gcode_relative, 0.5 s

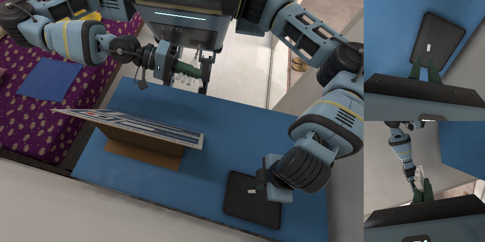R 386 96 281, 4 98 -20, -2 -20 -98, 1. L 616 345 113, 0 -1 -100, 100 7 0, 18. Base. Camera 738 126 699, -42 -9 -90, -21 98 0

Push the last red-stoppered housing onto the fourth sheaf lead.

T1 G91 G1 X0.0 Y0.0 Z0.0 A0.0 B0.0 C0.0 S0.1
T2 G91 G1 X11.5 Y21.1 Z-55.7 A0.6 B-0.1 C6.2 S17.5
